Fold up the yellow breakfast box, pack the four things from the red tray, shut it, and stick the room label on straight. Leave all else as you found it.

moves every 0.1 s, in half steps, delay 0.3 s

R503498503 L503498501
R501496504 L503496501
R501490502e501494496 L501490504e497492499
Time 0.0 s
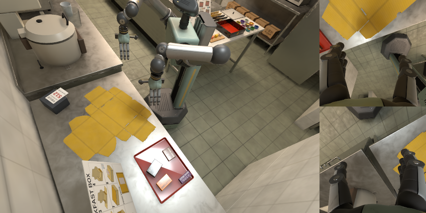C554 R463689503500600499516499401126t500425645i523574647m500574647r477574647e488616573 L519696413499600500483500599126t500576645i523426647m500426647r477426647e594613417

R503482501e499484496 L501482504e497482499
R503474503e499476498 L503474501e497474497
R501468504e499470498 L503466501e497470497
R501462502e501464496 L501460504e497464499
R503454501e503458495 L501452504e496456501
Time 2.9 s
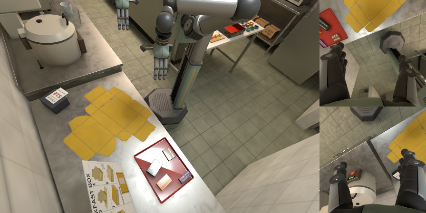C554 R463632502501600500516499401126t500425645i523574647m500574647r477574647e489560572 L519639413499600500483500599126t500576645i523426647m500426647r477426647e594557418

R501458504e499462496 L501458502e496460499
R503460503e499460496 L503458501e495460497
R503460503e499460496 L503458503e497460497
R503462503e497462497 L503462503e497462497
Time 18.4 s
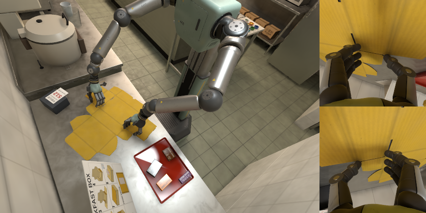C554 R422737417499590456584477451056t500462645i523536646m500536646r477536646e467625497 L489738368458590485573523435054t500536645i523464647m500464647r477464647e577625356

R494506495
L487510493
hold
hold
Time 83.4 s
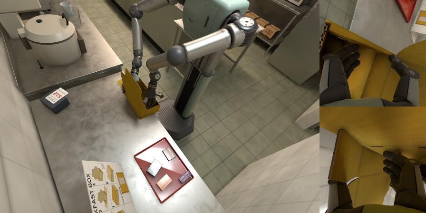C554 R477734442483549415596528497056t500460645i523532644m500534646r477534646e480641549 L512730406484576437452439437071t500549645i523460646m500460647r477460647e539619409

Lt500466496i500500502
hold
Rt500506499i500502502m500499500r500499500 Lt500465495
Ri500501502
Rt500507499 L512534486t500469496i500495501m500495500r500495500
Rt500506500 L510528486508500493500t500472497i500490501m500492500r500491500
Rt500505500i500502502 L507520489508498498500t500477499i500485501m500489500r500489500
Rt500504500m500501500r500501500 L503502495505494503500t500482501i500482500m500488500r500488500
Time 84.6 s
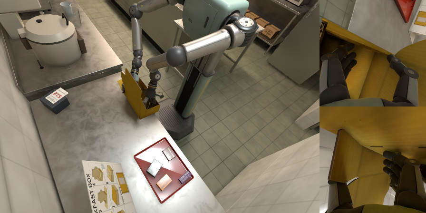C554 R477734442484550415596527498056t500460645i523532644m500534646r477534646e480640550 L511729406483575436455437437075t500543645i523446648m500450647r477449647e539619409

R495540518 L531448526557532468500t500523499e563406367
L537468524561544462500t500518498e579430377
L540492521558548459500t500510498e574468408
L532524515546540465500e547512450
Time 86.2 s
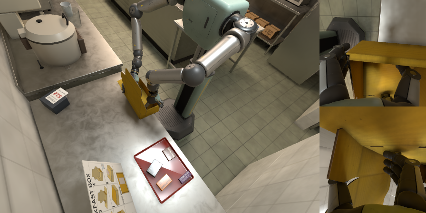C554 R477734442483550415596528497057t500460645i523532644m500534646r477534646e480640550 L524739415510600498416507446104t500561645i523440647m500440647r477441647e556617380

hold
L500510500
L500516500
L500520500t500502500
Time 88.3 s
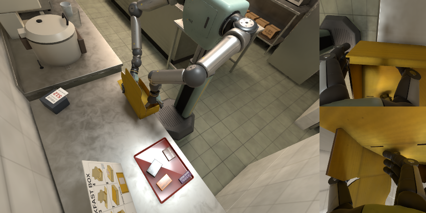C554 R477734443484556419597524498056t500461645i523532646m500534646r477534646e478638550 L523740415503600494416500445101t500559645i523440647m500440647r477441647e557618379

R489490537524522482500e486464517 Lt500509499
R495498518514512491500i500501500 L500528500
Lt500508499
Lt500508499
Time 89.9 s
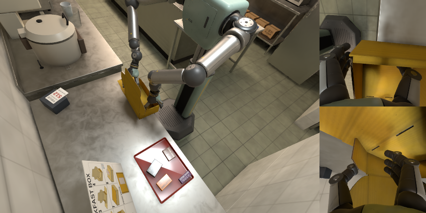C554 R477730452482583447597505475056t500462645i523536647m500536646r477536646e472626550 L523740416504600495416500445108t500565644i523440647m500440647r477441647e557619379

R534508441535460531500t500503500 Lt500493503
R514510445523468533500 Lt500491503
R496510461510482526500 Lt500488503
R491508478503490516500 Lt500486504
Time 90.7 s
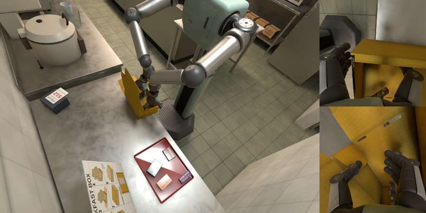C554 R489733437465592484593536507054t500464645i523536647m500536646r477536646e478626501 L522741416503600495416500446114t500572643i523440647m500440647r477441647e557619380

Rt500498500 Lt500478504
Lt500477504
Lt500480504i500499500r500499500
Rt500498500 Lt500487503i500501500m500501500r500501500
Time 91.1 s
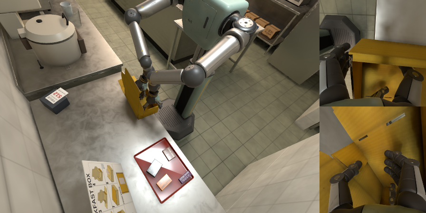C554 R488733437464592483592537507054t500464645i523536647m500536646r477536646e479626500 L521741415503600495416500446112t500570643i523440647m500440647r477441647e557619380

R506494505499498498500 Li500502500m500502500r500503500
R511484509501498496500t500498500 Lt500488503
R518462517501494491500t500498500 Lt500487503i500502500m500502500
R521442527503490484500 Lt500486503i500502500m500502500r500502500
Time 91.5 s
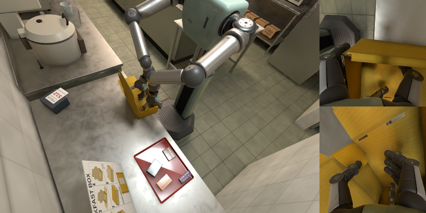C554 R488733436464592483592537507055t500463645i523536647m500536646r477536646e479626500 L521741415503600495416500446111t500569643i523439647m500440647r477440647e557618380

R513434540503482484500e462448552 Lt500487503r500501500
R504434553501472489500 Lt500488503
R496448575497462499500t500501500
R492462595495454512500 Lt500489503m500499500
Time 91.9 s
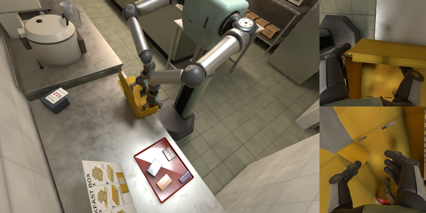C554 R492725440471594483594531512056t500462645i523536647m500536646r477536646e475622506 L521741415503600495416500446110t500570643i523442647m500442647r477443647e557619380

R497480604493458519500 Li500499500r500499500
R506496605493466517500 Lt500490503m500498500r500498500
R512520591493480513500e509506621 Li500498500
R512540572496492508500e518524597 Lr500498500
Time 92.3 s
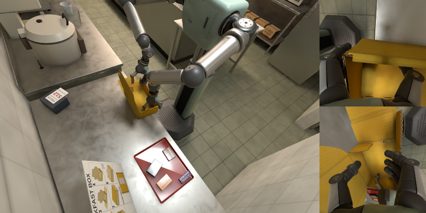C554 R492714456477594475588531537056t500462645i523536647m500536646r477536646e467611526 L521741415503600495416500446110t500570642i523442647m500443647r477443647e557619380

R497548539500500500500e516528558 Lt500490503
R479552513505500494500 Lm500499500
R459540482509498489500 Lt500487504
R446524462512500484500 Lt500485504
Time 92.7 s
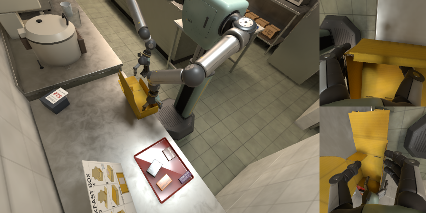C554 R493716474473590466577541549056t500462645i523536647m500536646r477536646e468613552 L522741416504600495416500446112t500571642i523441647m500441647r477442647e557619380

R447514450513502481500 Lt500483504
R454510439516500483500 Lt500482504
R474506431517502486500r500498500e494496399 Lt500480505
R500502427517502493500r500497500e501500389 Lt500479505
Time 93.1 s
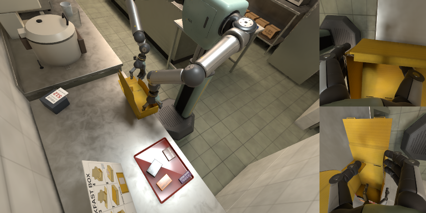C554 R486726474481594471580532551056t500462645i523536647m500536646r477537646e468614550 L522741416504600495416500446113t500571642i523441647m500440647r477441647e557619380

R523500428512502498500 Lt500478505r500499500
R539500431509502501500r500497500 Lt500477504
R548502447507502502500r500497500 Lt500476504
R550500459505502503500 Lt500475504
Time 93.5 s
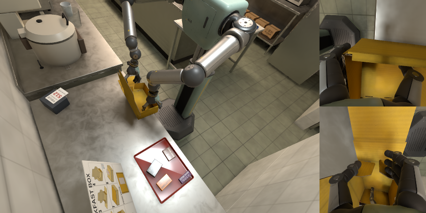C554 R480728460491598483583517553056t500462645i523536647m500536646r477538646e467614530 L521741415503600495416500446111t500569643i523441647m500440647r477441647e557619380

R539500477 Lt500474504
R526500490503500501500r500500501 Lt500473504
R514500498r500501501 Lt500472503
Lt500472503r500501500
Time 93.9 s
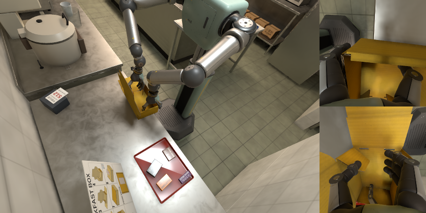C554 R489728448489599488584515553056t500462645i523536647m500536646r477534646e470617513 L521740415503600495416499446109t500568644i523441647m500440647r477439647e557618380

Rr500502500 Lt500471503
Lt500470503
Rr500503500 L520522504t500470502r500501500
Lt500469502
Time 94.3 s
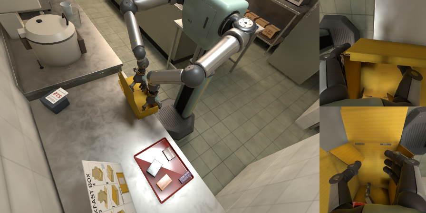C554 R492728447489599489583515553056t500462645i523536647m500536646r477534647e472618510 L521740415503600495416499446108t500566644i523441647m500440647r477439647e557618380

R501490502r500503499 Lt500468502
R497478505502504499500 Lr500501500
R494458506506508498500 Lt500468502
R490442509508510498500
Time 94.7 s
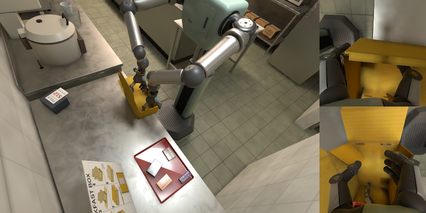C554 R492728447489599489584515553056t500463645i523536647m500536646r477535647e472618510 L520740415502600494416499446107t500565644i523441647m500440647r477440646e557618380

R492444507505510496500e492464500 Lt500467502
R493460504506508498500r500499500e493468498
R497480503504504499500 Lt500467501
R500492500 Lr500501501
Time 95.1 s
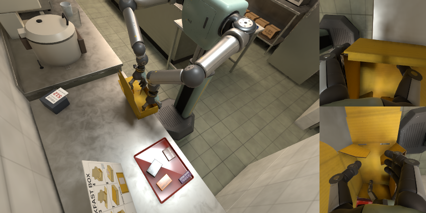C554 R491721448490599492586513550056t500463645i523536647m500536646r477537646e470613511 L520740415502600494416499446106t500564644i523441647m500440647r477440646e557618380

hold
hold
hold
Lt500473501
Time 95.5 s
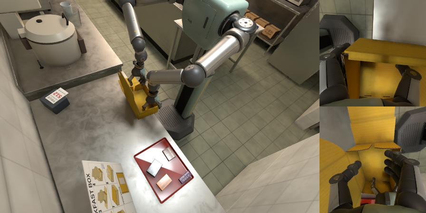C554 R490714449491599495588510546056t500463645i523536647m500536646r477537646e469609511 L520740415502600494416499446103t500561645i523441647m500440647r477440646e557618380

Lt500474501
R500500500 Lt500476502
R499500498 Lt500478502
Lt500479502
Lt500481502r500500499
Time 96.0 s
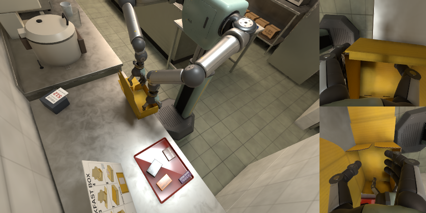C554 R490714449491599495588510546056t500463645i523536647m500536646r477536646e469609511 L520740415502600495416499446098t500556645i523441647m500440647r477441647e557618379

R502500499 Lt500482502r500499500
Lt500483502
Lt500484502r500499500
R500500500t500499500i500501500r500500501 Lt500485503
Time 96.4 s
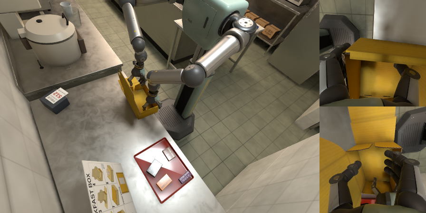C554 R490714449491599495588510546056t500463645i523536647m500536646r477536646e469609511 L520740415502600495416499446098t500556646i523441647m500440647r477441647e557618379

R497496511500510500500t500496500i500504500m500504500r500504500 Lt500486503
R491492526498522501500t500492500i500508500m500508500r500507500 Lt500487503
R483488553494542500500t500489500i500510500m500511500r500510500 Lt500487502
R477484581489566499500t500488500i500511500m500511500r500511500 Lt500488502
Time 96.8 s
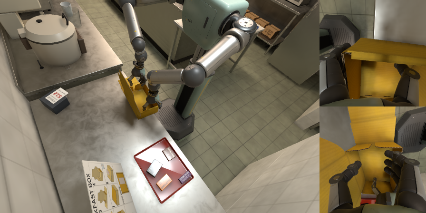C554 R490714449491599495588510546056t500463645i523536647m500536646r477536646e469609511 L521740415502600495416499446099t500558646i523441647m500440647r477440647e557618379

R485490599484580501500t500489500i500510500m500510500r500511500 Lt500489502
R501504602478582503500 Lt500490502
R522524602471580507500r500504500e510528627
R539542599468578510500e524542623 Lt500491501
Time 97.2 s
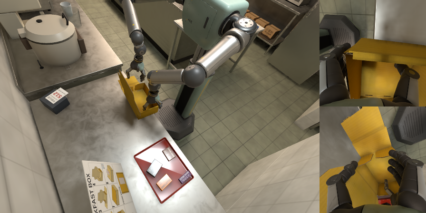C554 R486711461489599494598512515075t500453645i523546647m500546646r477546647e466609525 L521740415502600495416499446101t500559646i523441647m500440647r477440647e557618379

R540540582471566509500e530544604 Lt500492501
R527528552479544507500e527528573 Lt500492501
R520524536485532505500e528524563
R520522529487526504500e533524565 Lt500492502
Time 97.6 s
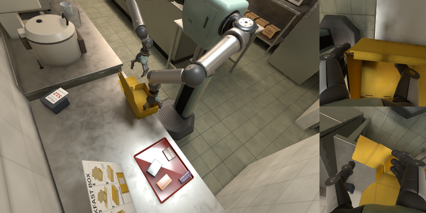C554 R490716483477596483587512453088t500446645i523552647m500552646r477553647e469615552 L521740415503600495416499446102t500560646i523441647m500440647r477440647e557618379

R520524531487526506500e535522565
R517526528487524506500e523512541
R512532519489518505500e507508508 Lt500493502
R505534509491512505500e496512480
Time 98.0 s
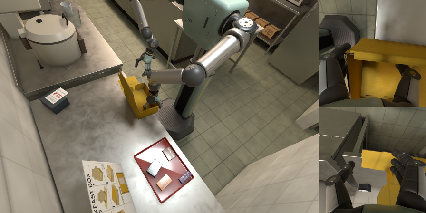C554 R495723494466592478568508427089t500446645i523552647m500552646r477553647e475622567 L521740416503600495416500446103t500561645i523441647m500440647r477440647e557618379

R502536508492510507500e492522463
R502540508490510507500e495534449
R501564504488510510500e510564446
R498586494488508514500e535592458 Lt500493502
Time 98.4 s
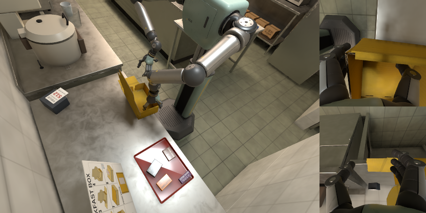C554 R498730499459588477557504418089t500446645i523552647m500552646r477553647e478625570 L522740416503600495416500446104t500562645i523441647m500440647r477440647e557618379

R492584488488506514500e550590478
R484570482489504512500e547568496
R472548477492504507500e534540508 Lt500494501
R462524472e517514516
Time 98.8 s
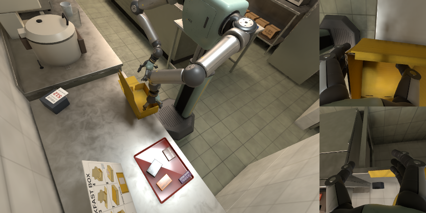C554 R497745500451583473551502414089t500446645i523552647m500552646r477553647e481638561 L522740416503600495416499446103t500562645i523441647m500440647r477440647e557618379

R462492480e504492526
R468470491500496500500e494476529
R475450500501490502500
R479436498503484503500
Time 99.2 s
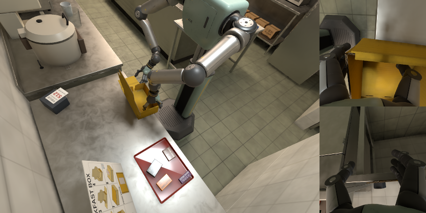C554 R490753495446579470549500413089t500446645i523552647m500552646r477553647e488647562 L522740416503600495416500446104t500562645i523441647m500440647r477440647e557618379

R485434492506472505500
R483436480506460506500e489446545 Lt500492503
R482440470509448510500e490444543
R483448466512438513500
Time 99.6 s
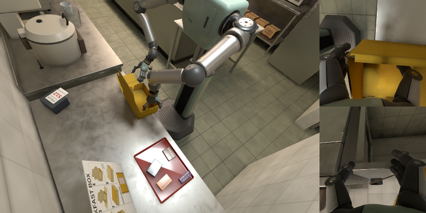C554 R485742495448579467557503418089t500446645i523552647m500552646r477552647e486640569 L522740416503600495416500446105t500563644i523441647m500440647r477440647e557618380

R483452459514434517500 Lt500491503
R486458456513434521500
R491462450513434523500 Lt500490503
R495466451514436525500e479468488
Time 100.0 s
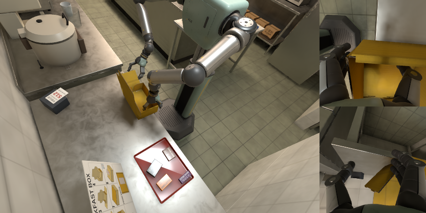C554 R482730489458578454584515448089t500446645i523552647m500552646r477553647e483628577 L522740416503600495416500446106t500564645i523441647m500440647r477440647e557618380

R499468450513436529500r500501499e479474479
R504474453515440529500e480480477 Lt500490503
R509476455518442532500r500502499e488494481
R515480460516446533500e492502480
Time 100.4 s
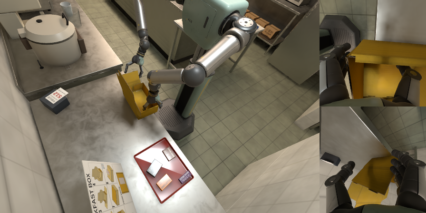C554 R480722479469577444593536497089t500446645i523552647m500552646r477552647e479620576 L522740416503600495416500446105t500563645i523441647m500440647r477440647e557618379

R525490473512458526500r500503500 Lt500490502
R534498487505474515500
R542506501499486504500 Lt500490502
R549510508497496497500r500500501 Lt500490502
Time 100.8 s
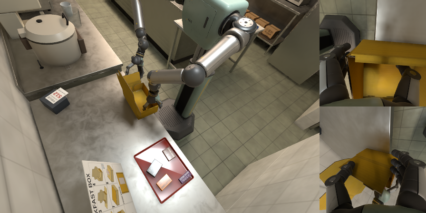C554 R482717470475577442575554539089t500446645i523552647m500552646r477552646e476618572 L521740416503600495416500446105t500563645i523441647m500440647r477440647e557618379

R546510500494508494500r500499500
R541508485494516494500
R532506467494522495500r500499500
R526502454497524499500
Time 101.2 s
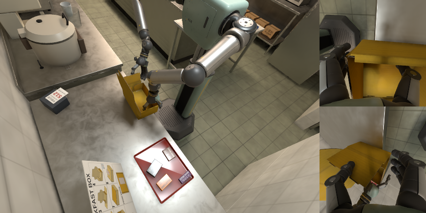C554 R492719470478577440570556545089t500446645i523552647m500552646r477554647e477620571 L521740416503600495416499446104t500562645i523441647m500440647r477440647e557618379

R521500454500518500500
R515498455500512500500e497528451
R509498468500508500500e496516461
R505498477500506500500
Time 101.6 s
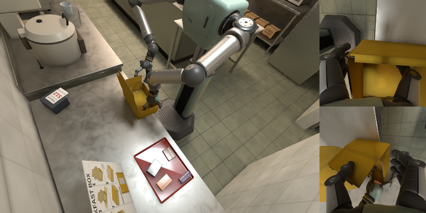C554 R498720463470575441577555531089t500445645i523552647m500552646r477553646e478629564 L521740416503600495416500446104t500563645i523441647m500440647r477440647e557618379

R504498486t500499500
hold
hold
hold
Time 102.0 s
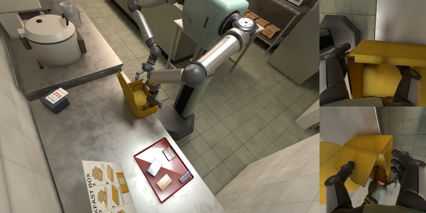C554 R500720457467575443579555526089t500446645i523552647m500552646r477553647e477634556 L521740416503600495416499446104t500563645i523441647m500440647r477440647e557618379

Lt500489502
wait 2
R498502488501494497500t500496500i500504500m500504500r500503500
R494502481506488494500t500493500i500506500m500506500r500505500
R490506474513482488500t500493500m500505500r500504500e476464476
R486508469518480484500e468454451
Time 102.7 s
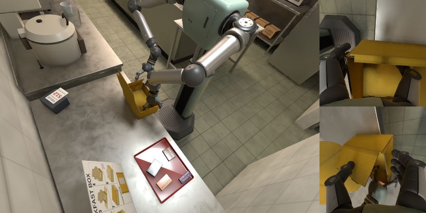C554 R500720457467575443579555526090t500445645i523552647m500553646r477553647e477634556 L521740416503600495416500446104t500562645i523441647m500440647r477440647e557618379

R485514467526484482500t500497500e470460425
R487522466538490480500e477470392
R489528470548496479500e489480369
R486536475556502478500t500500499i500498500
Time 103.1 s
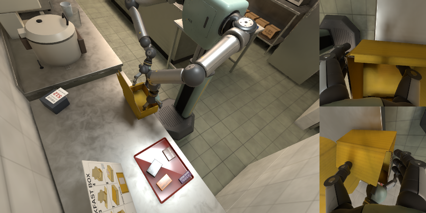C554 R498721451481583447580545540102t500438645i523558647m500558647r477558647e473628551 L521740416503600495416500446104t500562645i523441647m500440647r477440647e557618380

R485542486560504479500t500501499
R484542501559504481500t500502500i500496500m500498501
R481536512553504483500
R478524524540504487500t500503501m500497501e527496425
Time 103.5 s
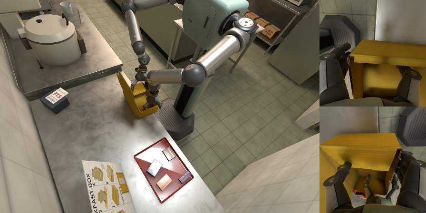C554 R496728446496597478584515552105t500437644i523560646m500560646r477559646e471624525 L521740416503600495416500446104t500562645i523441647m500440647r477440647e557618380

R479512527525502492500t500504501i500496501r500498501e514490458
R480502529514502498500m500497500
R484494528t500504501r500498501
R482492531503504503500r500498500
